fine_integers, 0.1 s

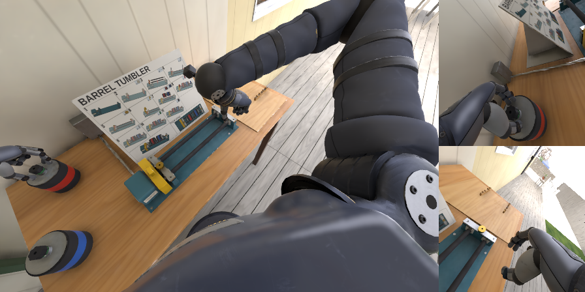R 427 -226 1016, 0 0 -100, 38 -92 0, 42, tips 15 18 124, 23 75 125, 6 75 125, -10 40 66, -22 39 60. L 540 432 954, -1 0 -100, -82 57 1, 41, tips 15 -19 124, 24 -75 125, 6 -74 125, -10 -40 66, -21 -39 60. Base. Camera 112 -29 1406, 47 -22 -85, -43 -90 0
42682,-22561,101598,-30793,-6112,66,4193,1492,1837,12434,2326,7515,12504,623,7544,12530,-978,4010,6572,-2154,3864,5958,53969,43179,95445,14516,-27815,-58,4089,1498,-1858,12441,2374,-7464,12518,645,-7431,12497,-965,-3991,6587,-2114,-3881,5959,0,0,0

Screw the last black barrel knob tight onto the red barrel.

42657,-22584,101590,-30792,-6113,60,4178,1486,1863,12433,2339,7597,12556,620,7500,12521,-978,4012,6514,-2112,3868,5899,54187,43343,96023,14487,-27839,-62,3208,1500,-2377,12442,2375,-7124,12518,644,-7087,12497,-970,-3987,6575,-2136,-3928,5936,0,0,-4
